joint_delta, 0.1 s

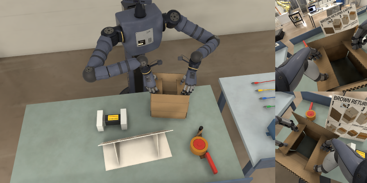R joints 87 41 -86 128 71 -79 120, 415 -40 1023, -24 50 -83, 85 -30 -43, 64, tips 15 7 124, 20 85 125, 4 87 125, -12 87 121, -28 89 109. L joints 52 48 -51 119 64 -69 45, 493 102 1006, -15 -33 -93, -93 36 2, 65, tips 14 -7 124, 20 -88 125, 4 -87 125, -12 -88 122, -27 -89 109. Torso joints 720. Base. Camera 1351 -486 2273, -59 20 -79, 37 93 -4

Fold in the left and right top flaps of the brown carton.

R477471482471471509499501t501500500i501503500m500500500r500500500l501500499 L480486481506458508513499t500500500i502501501m500500500r500500500l500500500 B500500500
